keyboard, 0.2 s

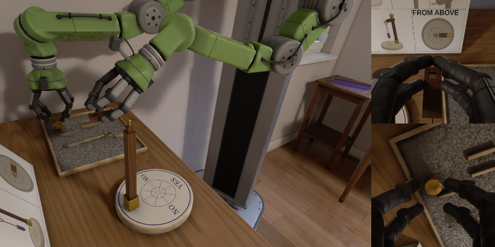R -364 366 627, 1 100 0, 96 -1 29, 26, tips 19 -21 147, 18 21 147, -18 21 147, -18 -21 147. L -172 242 461, -65 63 -43, -55 0 84, 0, tips 18 5 146, 18 -7 146, -18 -18 147, -18 18 147. Camera 430, 5 49 87, 100 -10 0

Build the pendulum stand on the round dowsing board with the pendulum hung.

L> d12 r33 s27 q1
